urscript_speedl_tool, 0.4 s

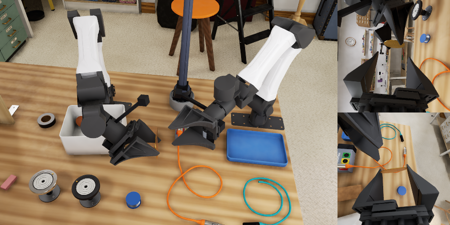R -32 621 492, 74 62 -26, -3 -35 -94, 64. L 18 616 528, -68 15 -72, 13 99 8, 75. Camera 811, 0 71 71, 100 0 0

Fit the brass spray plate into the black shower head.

speedl(in_tool([0.000, 0.000, 0.000, 0.00, 0.00, 0.00]), a=5) # right
rq_move(50) # right
speedl(in_tool([-0.002, 0.001, 0.081, 0.06, -0.07, -0.08]), a=5) # left
rq_move(0) # left
